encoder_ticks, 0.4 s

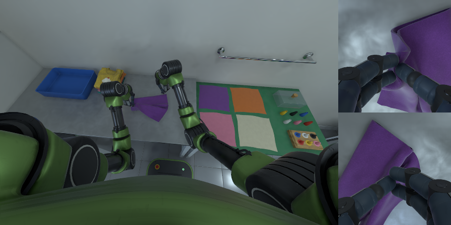R joints -29 30 94 15 -87 160, 583 90 168, 0 0 -100, -60 -80 0, 0, tips 0 -7 145, 12 3 146, -12 2 146. L joints 14 3 126 15 -92 162, 490 290 130, 0 0 -100, 98 -18 0, 0, tips 0 10 145, 12 -4 147, -12 -5 147. Torso joints 598. Base. Head 5 62. Camera 98 7 784, 46 4 -88, 9 -100 0
1718,2385,3122,2224,1063,3866,0,0,-7,145,12,3,146,-12,2,146,2202,2085,3480,2222,1004,3887,0,0,10,145,12,-4,147,-12,-5,147,598,0,0,2048,2106,2754

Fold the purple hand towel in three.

1718,2362,3150,2222,1058,3870,19,0,-22,146,12,17,146,-12,17,146,2203,2065,3490,2229,1014,3870,0,0,-8,137,12,9,140,-12,8,141,598,0,0,2048,2106,2754
